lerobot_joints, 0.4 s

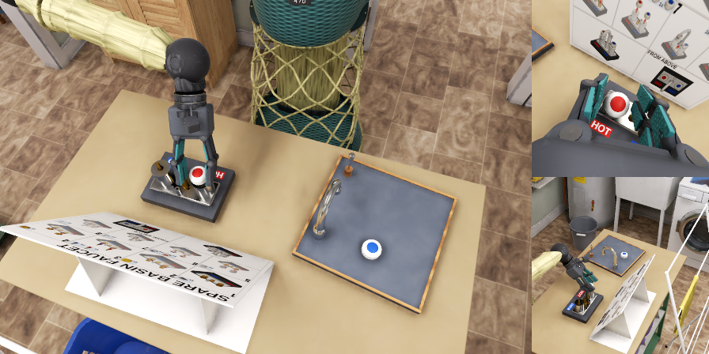R joints 100 52 82 125 57 72 74, 739 -150 123, 64 7 -77, 11 -99 0, 50. Torso joints 603. Camera 1110 117 834, -47 -14 -87, -18 98 -7
{"j1.pos": 100.2, "j2.pos": 52.3, "j3.pos": 82.0, "j4.pos": 125.2, "j5.pos": 57.2, "j6.pos": 72.4, "j7.pos": 73.6, "grip.pos": 45, "t1.pos": 603.3}

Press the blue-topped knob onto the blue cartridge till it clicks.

{"j1.pos": 103.7, "j2.pos": 48.4, "j3.pos": 85.0, "j4.pos": 122.6, "j5.pos": 63.2, "j6.pos": 74.2, "j7.pos": 70.9, "grip.pos": 47, "t1.pos": 602.9}
